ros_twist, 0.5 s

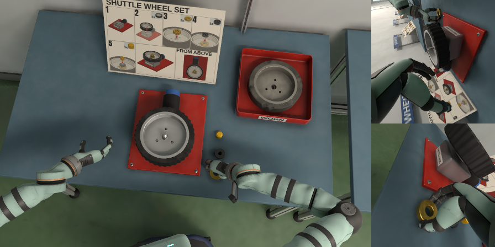R 407 -183 0, 1 0 -100, 64 77 1, 39, tips 12 12 104, 20 63 105, 5 63 105. L 492 200 181, 82 1 -58, -1 100 0, 63, tips 13 -1 104, 17 -78 105, 4 -77 105. Base. Camera 142 -63 1324, 33 -2 -95, -7 -100 0

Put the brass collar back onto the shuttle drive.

right_twist: {linear: {x: 0.000, y: 0.000, z: 0.167}, angular: {x: 0.00, y: 0.00, z: 0.00}}
right_gripper: {position: 0.024}
right_thumb: {thumb_x: 0.000, thumb_y: 0.000, thumb_z: 0.000}
right_index: {index_x: 0.000, index_y: 0.000, index_z: 0.000}
right_middle: {middle_x: 0.000, middle_y: 0.000, middle_z: 0.000}
left_twist: {linear: {x: 0.000, y: 0.000, z: 0.000}, angular: {x: 0.00, y: 0.00, z: 0.00}}
left_gripper: {position: 0.064}
left_thumb: {thumb_x: 0.000, thumb_y: 0.000, thumb_z: 0.000}
left_index: {index_x: 0.000, index_y: 0.000, index_z: 0.000}
left_middle: {middle_x: 0.000, middle_y: 0.000, middle_z: 0.000}
cmd_vel: {linear: {x: 0.000, y: 0.000}, angular: {z: 0.000}}
